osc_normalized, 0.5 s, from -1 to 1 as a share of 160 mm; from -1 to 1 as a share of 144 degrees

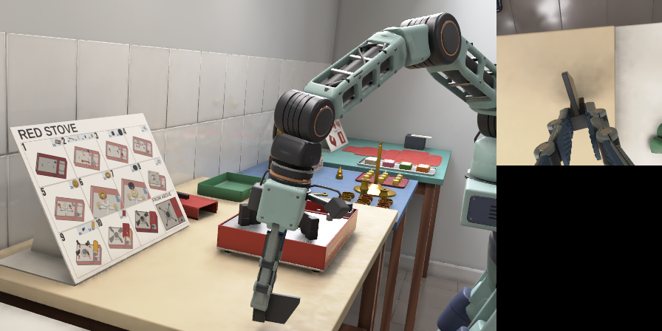R 367 597 886, 13 3 -99, -19 98 1, 18. Base. Camera 110 1331 1236, 37 -91 -19, -92 -39 8

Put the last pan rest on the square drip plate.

[0.014, -0.500, 0.471, 0.014, 0.022, -0.219, 0.87, 0.000, 0.000, 0.000]
